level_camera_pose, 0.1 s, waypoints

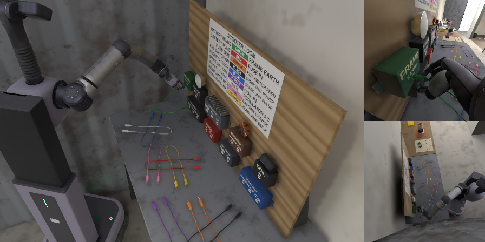R 8 868 1319, 70 68 20, 28 0 -96, 1, tips 13 28 91, 15 46 93, 5 37 53, -9 36 47. Base. Camera 1062, 0 65 76, 100 0 0
R502717580570568520528500404001t500500500i500500500m500500500r500500500 B500500500

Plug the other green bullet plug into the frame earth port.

R502717580570569521529500404013t501493500i499512498m500499506r500498508
